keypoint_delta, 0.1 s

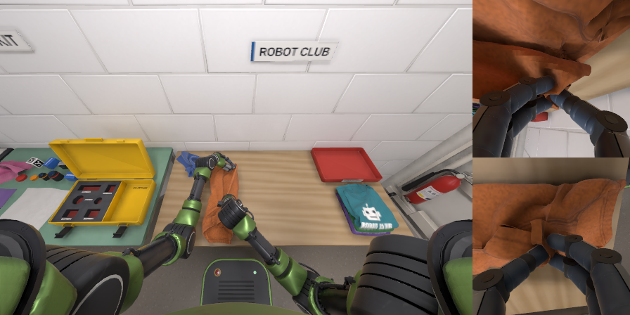R -59 760 247, -22 97 0, -8 -2 -100, 0, tips 0 -10 145, 12 4 146, -12 3 147. L -21 794 553, 67 72 16, -26 3 97, 0, tips 0 7 145, 12 -5 146, -12 -5 147. Base. Head 0 52. Camera 856, 0 79 61, 100 0 0

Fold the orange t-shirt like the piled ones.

R525480496502501504501501495t500517492i500488494m500484492 L520488498496504498495505498t500482491i500513494m500515493 B500500500 E500500
